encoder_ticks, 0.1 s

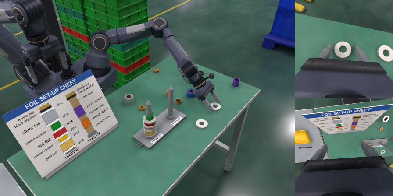R joints 5 2 21 83 -20 101 14, 372 -245 1215, 0 0 -100, 0 100 0, 110. L joints 46 67 47 72 70 -28 51, 707 400 821, 70 9 -71, 13 -99 0, 74. Torso joints 513. Base. Camera 1154 -540 1699, -55 54 -64, 73 68 -4
2101,2070,2289,2990,1818,3193,2204,110,2574,2813,2585,2867,2848,1730,2632,74,513,0,0,2048

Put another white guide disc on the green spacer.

2101,2069,2289,2990,1818,3193,2204,110,2569,2822,2582,2852,2853,1732,2624,74,513,0,0,2048
